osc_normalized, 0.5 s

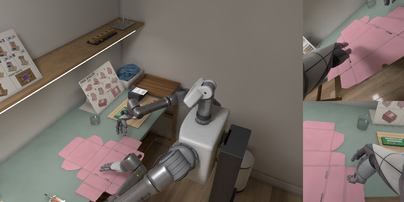R 648 -214 890, -21 46 -86, 87 -32 -38, 62, tips 13 17 134, 25 84 136, 7 107 136, -11 89 132. L 474 96 867, 0 -1 -100, -100 4 0, 40, tips 30 -104 101, 29 -155 105, 4 -166 110, -19 -157 105. Base. Camera -159 971 2171, 36 -73 -58, -89 -46 2

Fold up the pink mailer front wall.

[0.204, -0.040, 0.010, 0.370, 0.114, -0.216, -0.01, 0.000, 0.000, 0.000, 0.000, 0.000, 0.000, 0.000, -0.110, 0.000, 0.000, -0.018, 0.000, -0.528, -0.398, -0.140, -0.010, -0.130, -0.216, 0.23, 0.000, 0.000, 0.000, 0.000, 0.000, 0.000, 0.000, 0.000, 0.000, 0.000, 0.000, 0.000, 0.000, 0.000, 0.000]
